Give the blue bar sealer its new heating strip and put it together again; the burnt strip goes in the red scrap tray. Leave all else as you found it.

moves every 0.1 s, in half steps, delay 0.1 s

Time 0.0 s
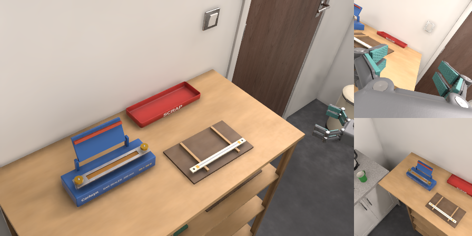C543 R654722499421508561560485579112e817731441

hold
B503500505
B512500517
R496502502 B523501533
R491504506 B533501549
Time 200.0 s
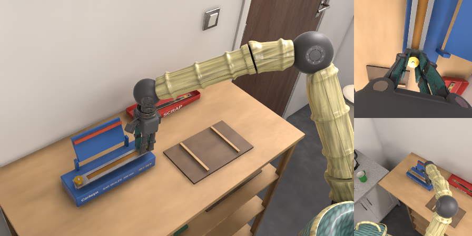C543 R494738468500600499455501589023e605633467

R500498497500528500500
hold
hold
R500498497501484498513
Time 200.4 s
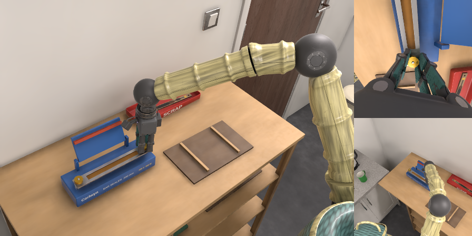C543 R494738468500600499473501596023e604629458

R500498497501464498500
R501498498502432501500
R502500501500406500500e517528572
R502502501500392500500
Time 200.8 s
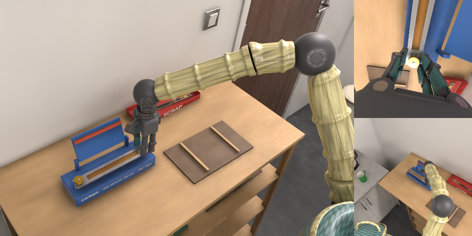C543 R495738467500600500440500580036e605630462

R499502502500390500500e514542577
R498500499500390500500e512546573
R498498499501392498500e508546567
R500500500501392498500
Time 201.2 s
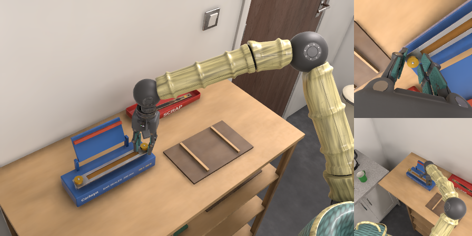C543 R494738468500600500401500511036e608639479

R500500500500392500500e506546556
R501500498500392500500e506548556
R500500500500392500500
R500502500500392500500e500546544
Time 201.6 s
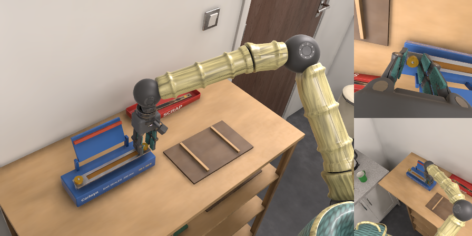C543 R495738468500600500423500436036e609649491

R500500497501390498500e498548543
R500500500500390500500
R500500500500392500500e499544536
R501500498502390501500
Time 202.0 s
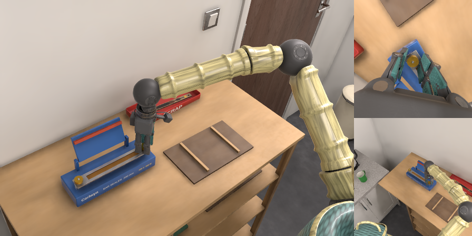C543 R494738468500600499494500400036e609658500

R498502499502392501500e496542529
R498500499501390498500
R500500500501392498500e492540524
R500500497500392500500
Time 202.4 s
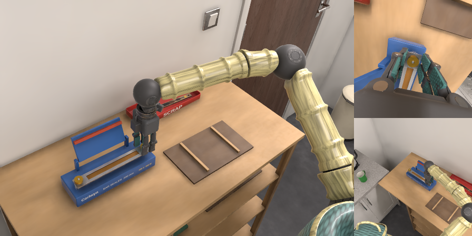C543 R494738468500600500568500427036e608667506

R501502498500392500500e495542524
R500500500500390500500
R500500500501392498500e494536518
R501500498503392500500
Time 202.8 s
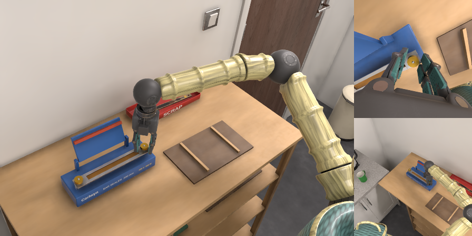C543 R494738468500600499600500499036e607675511

R498500499502396501500e495532514
R500500500500420500500
R500500500500452500480
R500500497500490500500
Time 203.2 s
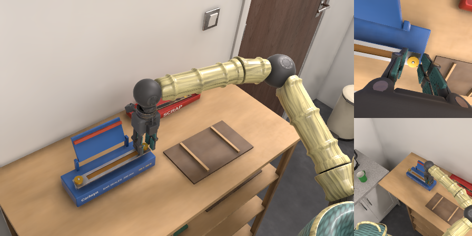C543 R494738468500600500579500561036e606682514

R500498497500526500500e500494497
R500500497500564500500
R500500497500592500500e504474488
R500500497500604500500
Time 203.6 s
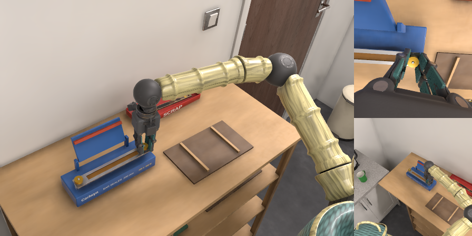C543 R494738468500600500593500536024e606680513

R500500497497606500500e505470486
R500500497499606502500
R500500497500608500500e506466482
R500498497500610500500
